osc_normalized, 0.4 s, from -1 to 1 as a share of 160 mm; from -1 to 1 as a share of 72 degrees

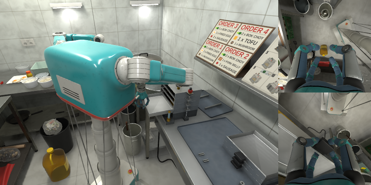R 299 -110 85, 4 -4 -100, 63 77 -1, 37, tips 0 -26 122, 20 0 122, 0 24 122, -23 0 123. L 360 325 275, 0 0 -100, 24 -97 0, 40, tips 0 26 123, 26 0 123, 0 -27 123, -27 0 123. Base. Camera -446 -636 746, 69 51 -52, 58 -81 -2

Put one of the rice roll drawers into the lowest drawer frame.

[0.081, -0.053, 0.000, 0.000, 0.000, 0.000, 0.65, 0.000, 0.000, 0.000, 0.000, 0.000, 0.000, 0.000, 0.000, 0.000, 0.000, 0.000, 0.000, 0.000, 0.000, 0.000, 0.000, 0.000, 0.000, 0.37, 0.000, 0.000, 0.000, 0.000, 0.000, 0.000, 0.000, 0.000, 0.000, 0.000, 0.000, 0.000, 0.000, 0.000, 0.000]
